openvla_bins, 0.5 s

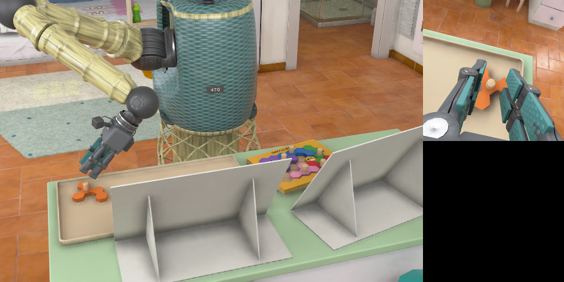R -329 67 1486, -64 73 23, -21 -46 86, 32. Camera 853, -2 -88 -47

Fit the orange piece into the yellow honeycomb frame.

116 138 132 128 147 138 72
